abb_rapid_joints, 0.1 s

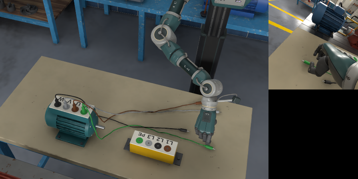R joints 55 17 -71 70 25 -58 75, 670 22 69, 4 22 -97, 98 -19 0, 14, tips 18 27 107, 18 68 108, 6 43 74, -9 40 66, -21 39 60. Torso joints 844. Base. Camera 1426 -138 1163, -65 -15 -75, -22 97 0
MoveAbsJ [54.6,16.7,-71.4,70.2,25.1,-58.4,74.7], vmax, fine, tool0;
g_MoveTo 13.8;
Set_thumb [17.5,26.7,106.7];
Set_index [17.7,67.6,108.2];
Set_middle [6.5,43.3,74.5];
Set_ring [-9.5,40.2,66.1];
Set_little [-21.5,39.0,59.5];
Set_torso [843.7];
Set_base [0.0,0.0,0.0];

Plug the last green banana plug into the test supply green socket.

MoveAbsJ [53.0,15.1,-71.5,65.7,23.4,-54.6,74.6], vmax, fine, tool0;
g_MoveTo 14.0;
Set_thumb [17.5,26.5,106.7];
Set_index [17.7,67.7,108.3];
Set_middle [6.5,43.4,73.7];
Set_ring [-9.5,40.3,65.4];
Set_little [-21.2,39.5,59.5];
Set_base [0.0,-0.2,0.0];
